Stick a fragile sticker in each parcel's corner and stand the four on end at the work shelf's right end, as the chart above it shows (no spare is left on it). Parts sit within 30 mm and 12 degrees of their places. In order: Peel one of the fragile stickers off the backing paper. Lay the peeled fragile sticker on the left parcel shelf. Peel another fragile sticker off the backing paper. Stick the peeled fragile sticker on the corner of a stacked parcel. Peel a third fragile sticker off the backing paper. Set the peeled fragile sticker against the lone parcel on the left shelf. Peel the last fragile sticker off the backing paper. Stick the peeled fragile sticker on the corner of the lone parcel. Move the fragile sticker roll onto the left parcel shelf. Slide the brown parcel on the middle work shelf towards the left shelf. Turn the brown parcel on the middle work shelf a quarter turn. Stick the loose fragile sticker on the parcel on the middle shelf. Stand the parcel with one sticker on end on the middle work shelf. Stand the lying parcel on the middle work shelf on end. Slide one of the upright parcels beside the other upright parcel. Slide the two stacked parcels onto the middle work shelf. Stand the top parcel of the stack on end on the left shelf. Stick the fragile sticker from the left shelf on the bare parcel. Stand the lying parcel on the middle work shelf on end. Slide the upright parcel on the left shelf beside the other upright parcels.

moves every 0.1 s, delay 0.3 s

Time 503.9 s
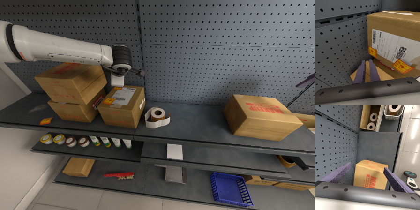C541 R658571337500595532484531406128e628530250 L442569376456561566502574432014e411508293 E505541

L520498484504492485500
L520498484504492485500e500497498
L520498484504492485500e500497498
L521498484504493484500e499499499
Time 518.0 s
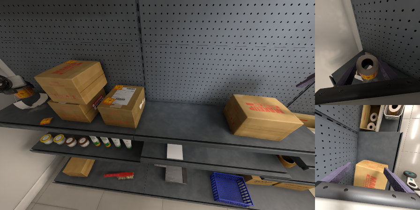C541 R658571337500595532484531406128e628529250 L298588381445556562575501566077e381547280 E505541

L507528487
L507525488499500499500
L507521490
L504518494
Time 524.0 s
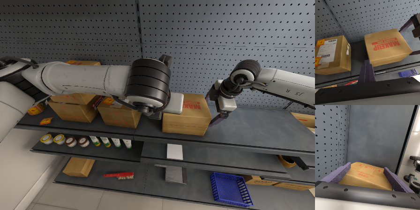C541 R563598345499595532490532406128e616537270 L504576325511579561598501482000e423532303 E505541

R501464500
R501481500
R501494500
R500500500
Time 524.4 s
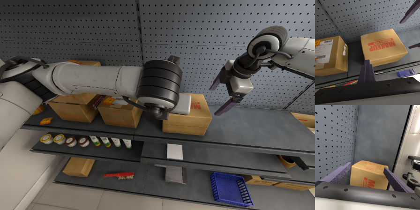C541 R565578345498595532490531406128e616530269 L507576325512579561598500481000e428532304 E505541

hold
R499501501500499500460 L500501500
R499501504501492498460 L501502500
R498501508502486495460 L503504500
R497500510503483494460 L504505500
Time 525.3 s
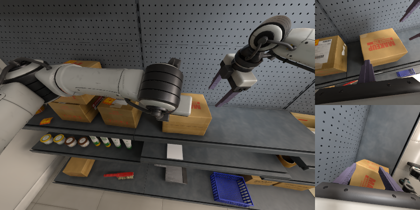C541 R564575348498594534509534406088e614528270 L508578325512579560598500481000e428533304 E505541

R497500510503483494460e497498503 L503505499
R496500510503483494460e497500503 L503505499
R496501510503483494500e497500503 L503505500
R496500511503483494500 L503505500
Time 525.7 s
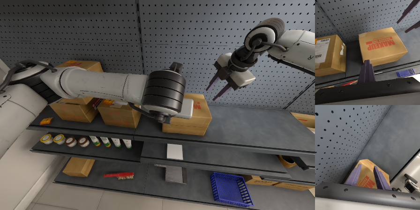C541 R563575352497593537537535414040e613529272 L510580325512579560598500481000e429534304 E505541

R496500510503483494500 L502506500
R496500510503482494500 L500507500
R497500510503482494500 L500506500
R497500510502483494500 L500506500
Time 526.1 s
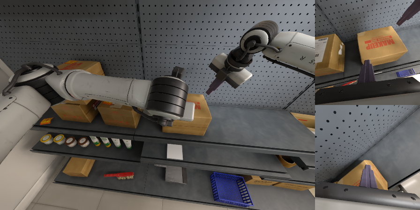C541 R561576357496592540561534428000e611529273 L511582324512579560598500481000e431535305 E505541

R496500510503483494500 L500507500
R495500510503483494500 L500507500
R497501510503483494500 L500507499
R496501510503482495500 L500507500
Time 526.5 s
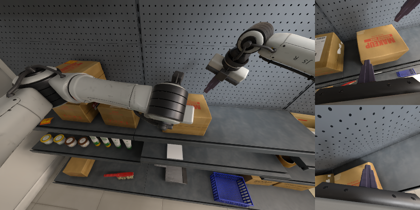C541 R560576361493591542581530449000e610529275 L511585324512579561598500481000e431537305 E505541

R496500510503482494500 L500506500
R496500510503483494500 L500506500
R496500510503483494500 L500506500
R496501509503483494500 L500505500
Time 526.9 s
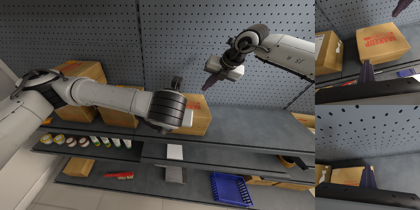C541 R558576366490589544594524474000e608530276 L511588324512579560598500481000e431538305 E505541

R496501509503483494500 L500504501
R496500510503482494500 L500504501
R496500510503482494500 L500504501
R496501509502483494500 L500504501
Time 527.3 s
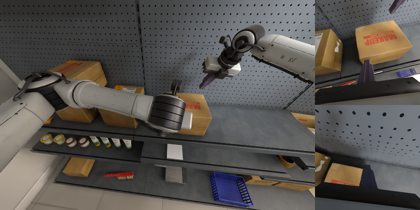C541 R556576370486589544599515500000e606531278 L511591324512579560598500481000e431540305 E505541

R497504508502484494500 L500503501
R497517507502487496500 L500503500
R498531504502491497500 L500504500
R500533501 L501504501
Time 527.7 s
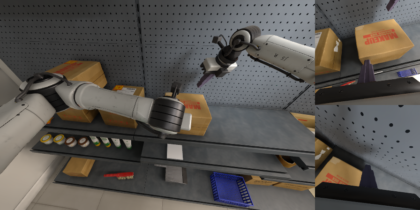C541 R555577374483588543596506527000e603531281 L511593325512579560598500481000e431541305 E505541

R501527497 L499503503
R507515491501501501500 L494502510500502500500
R515506487503501501500 L489501519500504500500
R518503484503501501500 L488500523500504500500
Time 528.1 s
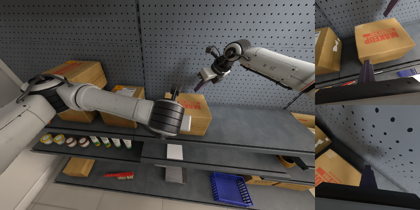C541 R554587376481588543591500541000e602536282 L511594325512579560598500481000e431542305 E505541

R517504482502501501500 L489500524500504500500
R515504481502501502500e520500480 L490500524500505500500
R514505479501501502500 L492500524500505500500
R512504478502501501500 L494500524501504500500
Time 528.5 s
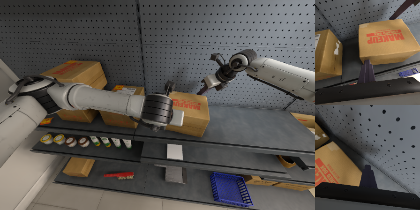C541 R560591371480586547592499539000e612539274 L507595333515579559597500475000e421542303 E505541

R510504477502501501500 L496500524501504500500
R507504475502501501500 L496500523500504500500
R504504474502501501500 L498500523500505500500e494498498
R500504473502501502500 L500500523500505500500e497497499
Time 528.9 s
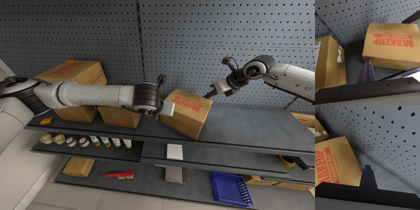C541 R565591364480584551593500538000e619539266 L504594341519579558595500469000e416542302 E505541

R497504472502501502500 L501500523500504500500e500498500
R494504473501501501500 L503501522501504499500
R491503474502501501500 L504500522501505499500
R487503475502500501500 L505500521500505500500
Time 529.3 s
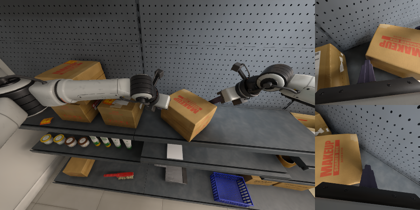C541 R567591353479581555593500536000e626540256 L503594352523579557593500463000e413541301 E505541

R486503476502500501500 L507500520500505500500
R486504478502501502500 L509500520500504500500
R484504479503500502500 L510501520501504499500
R482504480503499502500 L511501519501505499500
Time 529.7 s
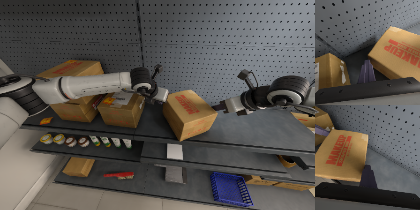C541 R564591342479578559594499535000e630541248 L504594361527579555590500456000e414541302 E505541

R482502483503499502500 L511500516500505500500
R488501490 L508500509
R496500497 L503499503
R503494499 L496494500
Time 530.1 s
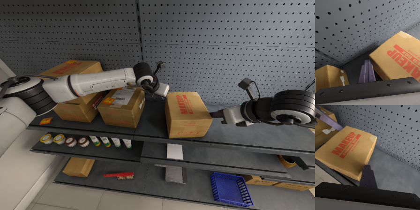C541 R559592333480576562595499532000e631542244 L507594370531579554587500450000e418542303 E505541

R508485500e503492492 L491485500
R508470500e503488494 L491470500
R506461500e501487497 L494461500e497489498
R503473500 L497474500e499486499
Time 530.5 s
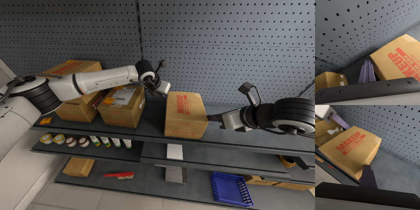C541 R556592330478574563595500532000e632542243 L508593372532579553586500448000e420542303 E505541

L499492500e501490500
L500499501
hold
hold
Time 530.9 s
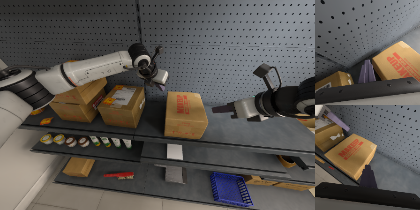C541 R559579330478574563595500532000e633538241 L506581373532579553586500448000e418536303 E505541

hold
L485494491501498499540
L469488482503496499540
L460485476504496499540
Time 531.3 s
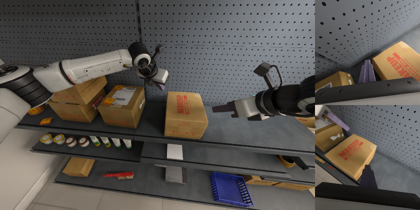C541 R559579330478574563595500533000e632538241 L506580373532579553586500448000e418535302 E505541

L457486474503495498540
L454488475503494498540
L451490476504494499528
L450493478503495499500e457498466
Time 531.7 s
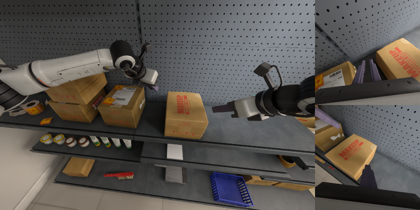C541 R559579330478574563595500533000e633538241 L492575365530576558588501453028e406534298 E505541

L448496481503495499500
L447499483503494498500
R500499500 L447501484503494498500
L447501484503495499500
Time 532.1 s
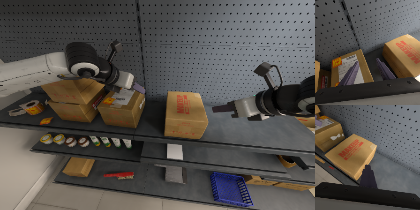C541 R559579330478574563595500533000e632538241 L471571355527571565592501461066e386534285 E505541

L449500485503495499500
L456501487503495499500
L466501490502496499500
L481501494501498500500
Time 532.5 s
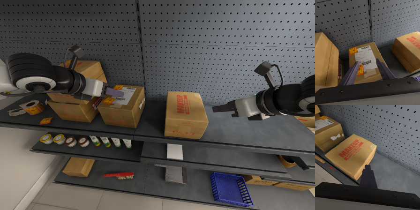C541 R559579330478574563595500533000e632538241 L448571347523567571595500468066e370537264 E505541

hold
L500500501
hold
hold
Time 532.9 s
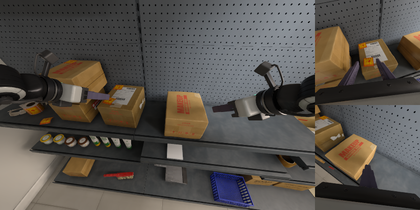C541 R559579330478574563595500533000e632538241 L435571344521564574596500473066e363539248 E505541

hold
L504508511500501500500
L507517523500502500500
L507521525500502500500
L506520520
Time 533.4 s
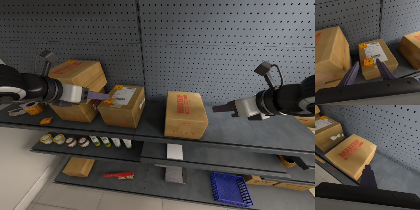C541 R559579330478574563595500533000e632538241 L435571344521564574596500473066e363539248 E505541

L504518511500501500500e502501509
L502516503
L500509500
hold
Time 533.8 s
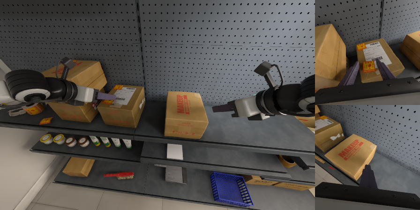C541 R559579330478574563595500533000e632538241 L438579353522564573596500471066e366540256 E505541

L499503500500500500481
hold
hold
L499503499
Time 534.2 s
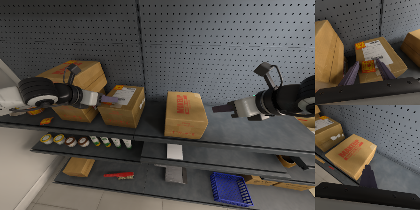C541 R559579330478574563595500533000e632538241 L439583354523564573595500470066e366541256 E505541

hold
hold
L499501499499500500497
L499498499
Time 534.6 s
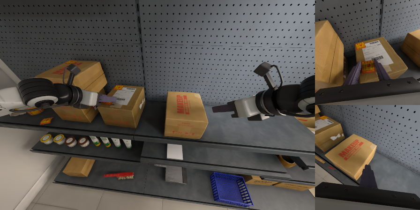C541 R559579330478574563595500533000e632538241 L439583354524563574595500470049e366541256 E505541

L499490500
R500500500 L500480500
L500481499
L500491500
hold
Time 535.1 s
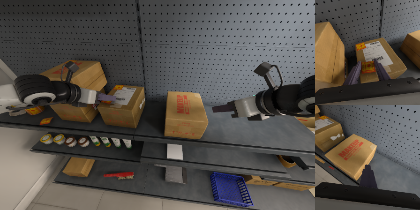C541 R559579330478574563595500533000e632538241 L439580354524564573595500470049e366541256 E505541

hold
hold
L516497505500498500500
L533495510500497500500
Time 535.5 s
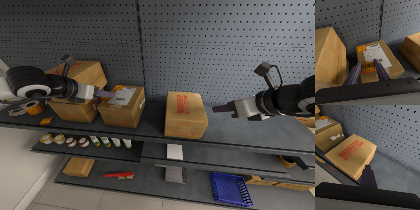C541 R559579330478574563595500533000e632538241 L439576354524564573595500470049e366540256 E505541

L544494513500497501500e526495546
L548494514500497501500
L549495513500496500500
L550497512500496500500
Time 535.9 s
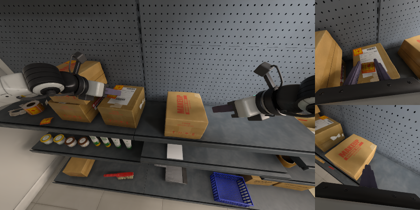C541 R559579330478574563595500532000e632538241 L448575357521564574596500472049e370540264 E505541

L551498510500497500500e543496539
L551500509500497499500e545496534
L550501507501497500500e548496530
L551503506501497500500
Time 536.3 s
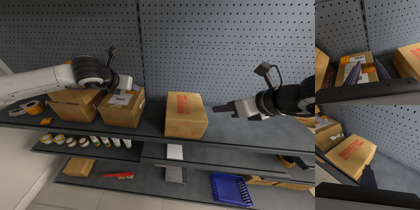C541 R559579330478574563595500532000e632538241 L470573363517565574597500478049e386538285 E505541

L551503506
L551504506500498500500
L550504506500497500500
L550505505500497500500
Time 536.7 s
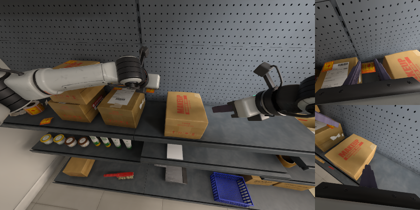C541 R559579330478574563595500532000e632538241 L492574366513564575598500482049e407536299 E505541

L542510504500498499500
L531515503501499499500
L516518502501499500500
L505516501500500500511e505505500
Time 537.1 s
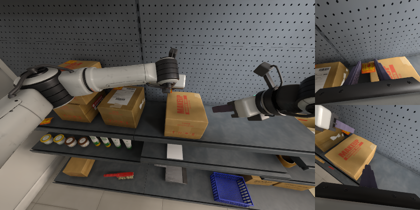C541 R559579330478574563595500532000e632538241 L514576369510565576599500487049e431537305 E505541

L500510500
hold
hold
L500501500500500500490
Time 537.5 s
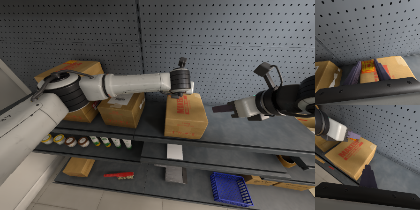C541 R559579330478574563595500533000e632538241 L520583369509564576599500488051e440540305 E505541

L500495500
L499490500
L500491500
L500497500
hold
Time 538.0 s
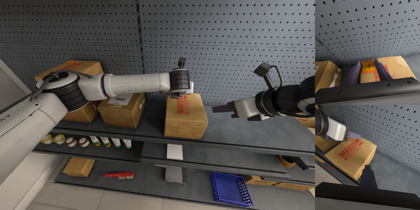C541 R559579330478574563595500533000e632538241 L520582369509564576599500488050e440540305 E505541

L500500500500500500480
hold
hold
hold
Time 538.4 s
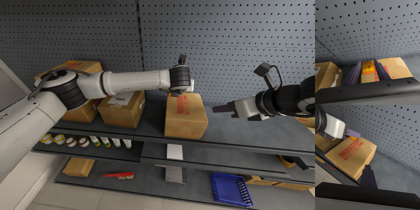C541 R559579330478574563595500533000e632538241 L520580369509564576599500488040e440539305 E505541

hold
L500504500
L500509500
L500511500
L500509501
L500507500
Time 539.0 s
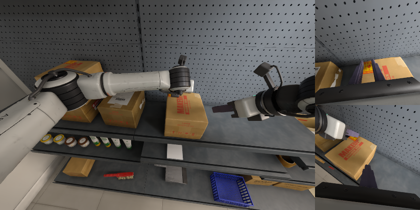C541 R559579330478574563595500533000e632538241 L520582369509564576599500488030e440539305 E505541

L499506500
L499500500
L499493498
L499483489
